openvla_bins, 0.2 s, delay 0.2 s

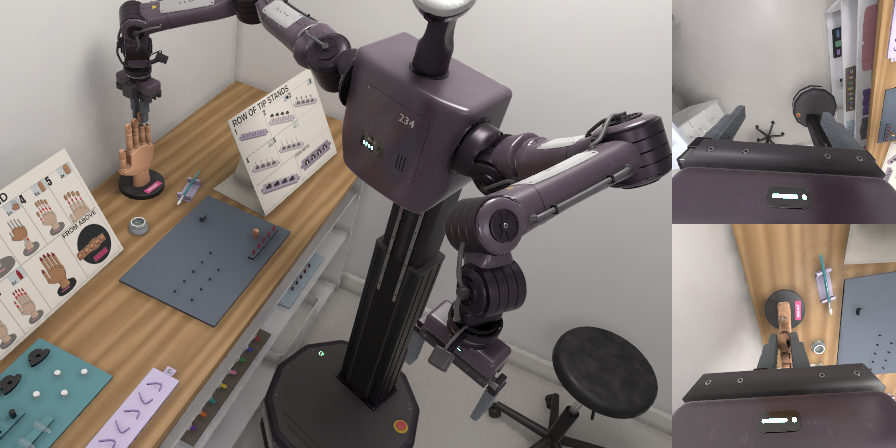R -532 -294 1690, -16 73 66, 88 41 -25, 17. L 158 229 898, -15 73 66, -71 -55 44, 110. Base. Camera 2064, 15 -73 -66

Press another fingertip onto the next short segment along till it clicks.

128 130 129 128 128 128 0 128 128 128 128 128 128 255 128 128 128
